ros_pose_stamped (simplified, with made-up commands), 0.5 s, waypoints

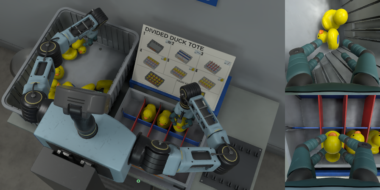R 356 -249 113, -26 1 -97, -1 100 1, 25, tips 19 -20 131, 19 21 131, -19 21 131, -19 -21 131. L 582 365 116, -11 46 -88, 24 87 43, 44, tips 18 30 131, 19 -30 131, -19 -30 131, -19 30 131. Base. Camera -240 -343 1699, 37 18 -91, 40 -92 -1
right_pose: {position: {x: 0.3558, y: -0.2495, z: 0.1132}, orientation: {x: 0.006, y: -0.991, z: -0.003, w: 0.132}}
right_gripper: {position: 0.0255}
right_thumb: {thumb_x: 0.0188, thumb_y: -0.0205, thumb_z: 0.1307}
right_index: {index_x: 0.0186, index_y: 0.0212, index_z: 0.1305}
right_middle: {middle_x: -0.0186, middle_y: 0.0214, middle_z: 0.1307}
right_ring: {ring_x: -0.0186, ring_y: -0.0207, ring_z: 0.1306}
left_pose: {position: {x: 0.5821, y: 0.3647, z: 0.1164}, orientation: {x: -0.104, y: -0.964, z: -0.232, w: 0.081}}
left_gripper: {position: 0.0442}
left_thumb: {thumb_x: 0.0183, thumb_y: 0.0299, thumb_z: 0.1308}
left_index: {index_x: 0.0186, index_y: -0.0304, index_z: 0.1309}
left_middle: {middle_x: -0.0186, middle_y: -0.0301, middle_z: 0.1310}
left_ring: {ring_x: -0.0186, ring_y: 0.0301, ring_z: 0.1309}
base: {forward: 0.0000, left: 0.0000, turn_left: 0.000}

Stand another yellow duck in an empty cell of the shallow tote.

right_pose: {position: {x: 0.3556, y: -0.2497, z: 0.0649}, orientation: {x: 0.006, y: -0.992, z: -0.003, w: 0.129}}
right_gripper: {position: 0.0103}
right_thumb: {thumb_x: 0.0180, thumb_y: -0.0090, thumb_z: 0.1273}
right_index: {index_x: 0.0196, index_y: 0.0013, index_z: 0.1226}
right_middle: {middle_x: -0.0186, middle_y: 0.0013, middle_z: 0.1232}
right_ring: {ring_x: -0.0186, ring_y: -0.0025, ring_z: 0.1237}
left_pose: {position: {x: 0.5764, y: 0.3884, z: 0.0704}, orientation: {x: -0.100, y: -0.961, z: -0.241, w: 0.089}}
left_gripper: {position: 0.0440}
left_thumb: {thumb_x: 0.0183, thumb_y: 0.0301, thumb_z: 0.1308}
left_middle: {middle_x: -0.0186, middle_y: -0.0302, middle_z: 0.1309}
left_ring: {ring_x: -0.0186, ring_y: 0.0302, ring_z: 0.1308}
base: {forward: -0.0002, left: 0.0000, turn_left: 0.000}
